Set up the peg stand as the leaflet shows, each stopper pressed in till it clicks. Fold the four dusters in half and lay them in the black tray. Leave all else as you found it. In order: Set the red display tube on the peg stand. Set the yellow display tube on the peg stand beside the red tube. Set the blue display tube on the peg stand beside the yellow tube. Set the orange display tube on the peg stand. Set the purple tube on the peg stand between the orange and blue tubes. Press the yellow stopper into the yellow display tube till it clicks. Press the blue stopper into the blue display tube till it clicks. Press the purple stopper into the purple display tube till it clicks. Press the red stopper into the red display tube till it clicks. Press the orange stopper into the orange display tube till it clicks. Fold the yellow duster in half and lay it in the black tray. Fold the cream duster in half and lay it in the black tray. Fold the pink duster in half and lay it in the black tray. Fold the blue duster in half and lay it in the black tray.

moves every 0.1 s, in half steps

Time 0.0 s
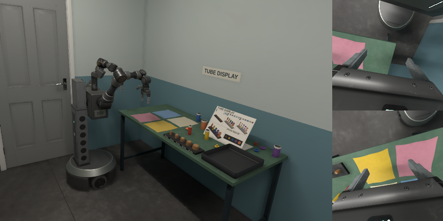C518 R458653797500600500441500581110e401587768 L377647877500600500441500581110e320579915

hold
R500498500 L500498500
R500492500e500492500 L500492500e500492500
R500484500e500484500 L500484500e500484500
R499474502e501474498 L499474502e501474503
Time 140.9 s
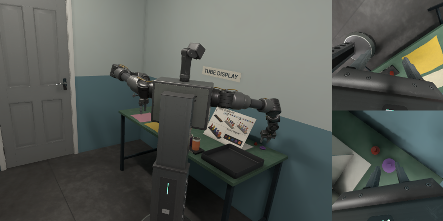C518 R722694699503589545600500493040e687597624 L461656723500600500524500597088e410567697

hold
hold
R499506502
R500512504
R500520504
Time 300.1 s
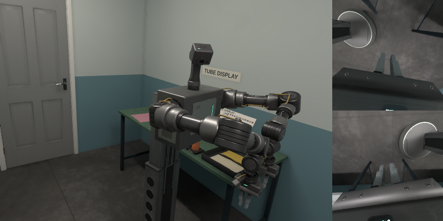C518 R597668458500600500427500568014e562570421 L633668497500600500573500432015e667568540

B500500444
B500500450
B500500456
L501500503 B500500462
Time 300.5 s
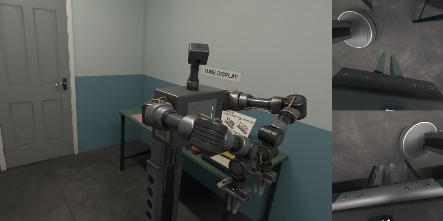C518 R583668450500600500437500578014e542570418 L623668483500600500563500422015e664568520

R503500503 B500500468
B500500476
B500500483
R502498501 L503500503 B500500490
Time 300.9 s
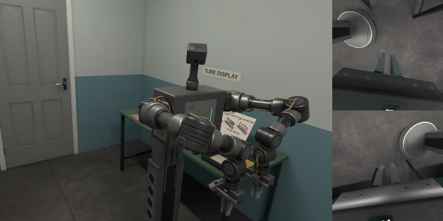C518 R577668448500600500442500581014e532570418 L619668478500600500558500419015e661568511

hold
hold
hold
hold
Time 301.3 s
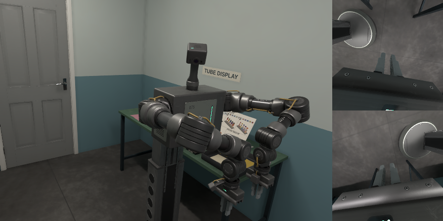C518 R576668447500600500442500582014e531570418 L619668478500600500557500418015e661568510

hold
hold
B497500500
B493500500
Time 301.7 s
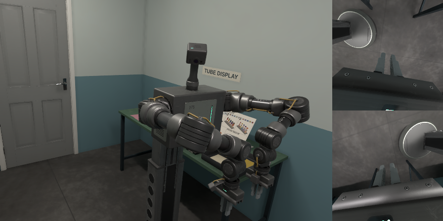C518 R576668447500600500442500582014e531570418 L619668478500600500557500418015e661568510

B488500500
B484500500
B479500500
B475500501
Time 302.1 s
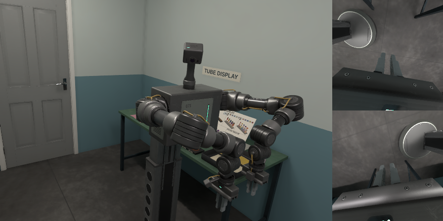C518 R572668454500600500442500582014e527570423 L614668484500600500558500418015e657568516

B470500501
B466500501
B462500501
B458500501
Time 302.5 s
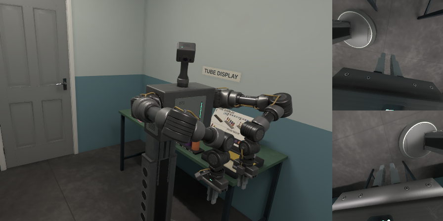C518 R565668464500600501442499582014e520570435 L608668494500600500558500418015e649568527

B455500501
B450500501
B447500501
B443500502
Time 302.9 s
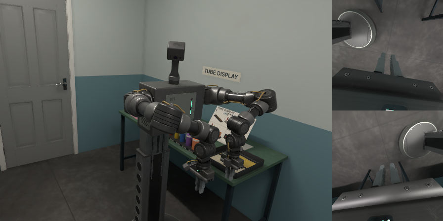C518 R554668480500600500442499581014e508570451 L596668511500600500558500418015e638568544

B440500502
B438500502
B435500501
B432500502
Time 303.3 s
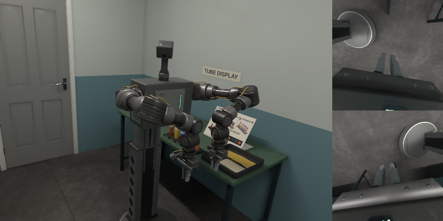C518 R537668504500600500441500581014e494570472 L579668535500600500558500419015e623568565

B430500502
B427500502
B425500502
B425500502
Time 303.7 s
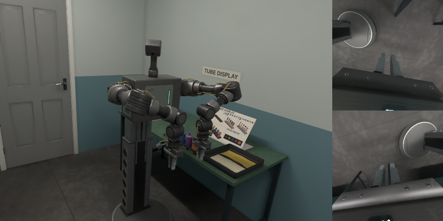C518 R520668529500600500441500581014e477570496 L562668560500600500559500419015e606568590

B423500502
B422500502
B422500502
B421500502
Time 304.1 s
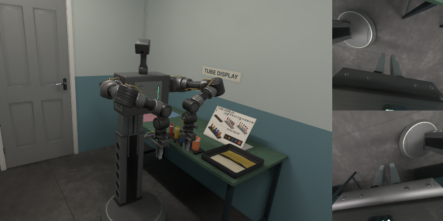C518 R501668556500600500441500580014e459570522 L543668587500600500559500419015e587568617

B421500502
B420500502
B421500502
B420500502
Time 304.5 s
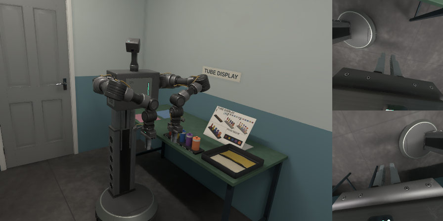C518 R482668582500600500440500580014e440570549 L524668614500600500560500420015e567568644

B422500502
B423500502
B424499502
B426499502
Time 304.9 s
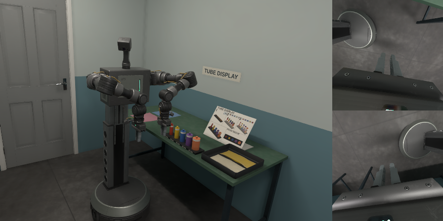C518 R466668605500600500440500580014e421570574 L507668637500600500560500420015e548568670

B429500501
B430500500
B432500501
B435500502
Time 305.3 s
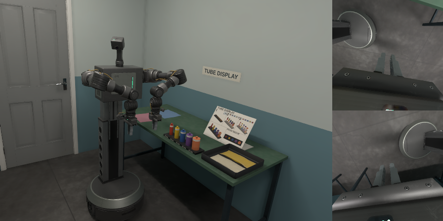C518 R446668631500600500439500580014e404570597 L488668663500600500560500420015e531568694

B438500501
B441500502
B445500502
B447500501
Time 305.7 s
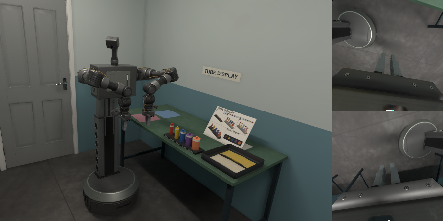C518 R432668651500600500439500579014e390570617 L474668683500600500561500421015e516568714

B451500501
B454500501
B458500501
B463500501
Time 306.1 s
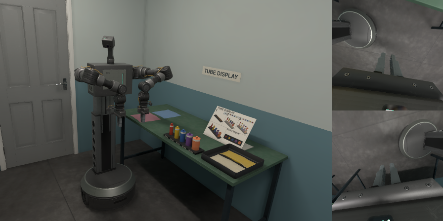C518 R422668664500600500439500579014e378570633 L463668696500600500561500421015e504568730

B467500501
B471500501
B475500501
B479500501
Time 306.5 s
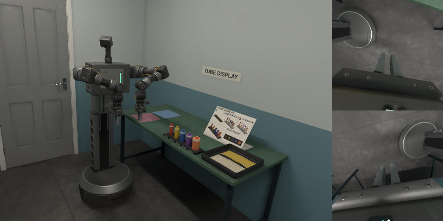C518 R414668675500600500439500579014e371570642 L455668707500600500561500421015e497568740

B484500500
B489500500
B494500500
hold
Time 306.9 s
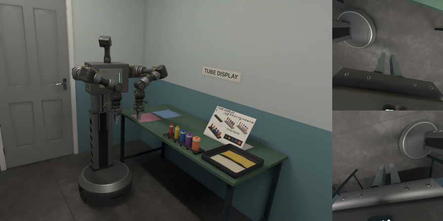C518 R412668678500600500439500579014e368570646 L453668711500600500561500421015e494568744

hold
hold
hold
hold
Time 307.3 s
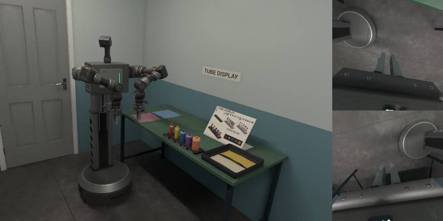C518 R412668678500600500439500579014e368570647 L453668710500600500561500421015e494568744

B500500501
B500500505
B500500511
B500500519
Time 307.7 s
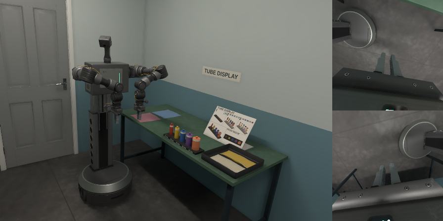C518 R414668679500600500437500578014e370570647 L454668712500600500563500422015e494568746

B500500527
L501500503 B500500535
B500500541
R502500501 L501500503 B500500548
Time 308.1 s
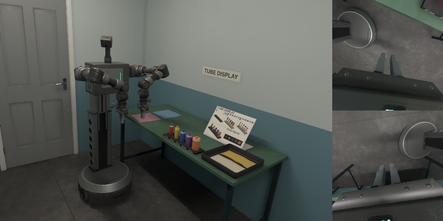C518 R424668685500600500429500571014e383570648 L461668722500600500571500429015e497568759

B500500553
R501500503 B500500559
B500500565
B500500570
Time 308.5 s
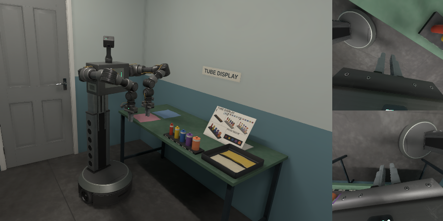C518 R441668697500600500418500557014e405570653 L470668740500600500582500442015e499569781

R501498503 L501500503 B500500575
B500500578
B500500581
B500500585
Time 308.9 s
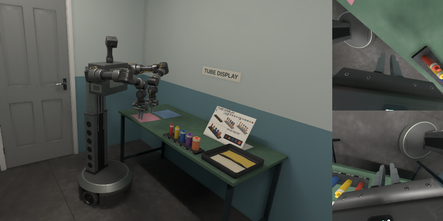C518 R458668717500600500407500537014e433570666 L478668766500600500593500462015e496569811

B500500587
L499498502 B500500588
B500500589
R499500502 B500500588
